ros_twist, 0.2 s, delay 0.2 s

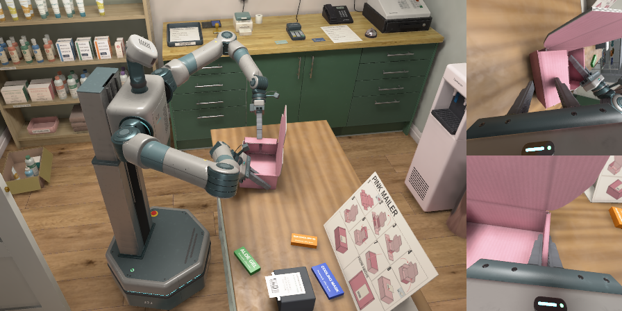R 596 -116 21, 76 2 -65, 3 -100 0, 9. L 541 139 80, 9 -68 -73, 3 -73 69, 56. Base. Camera 622 -1347 1192, -11 77 -63, 99 13 -1

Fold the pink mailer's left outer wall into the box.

right_twist: {linear: {x: 0.001, y: -0.002, z: -0.001}, angular: {x: 0.00, y: 0.00, z: 0.00}}
right_gripper: {position: 0.000}
left_twist: {linear: {x: 0.017, y: -0.038, z: -0.001}, angular: {x: 0.56, y: -0.38, z: 0.24}}
left_gripper: {position: 0.056}
cmd_vel: {linear: {x: 0.000, y: 0.000}, angular: {z: 0.00}}
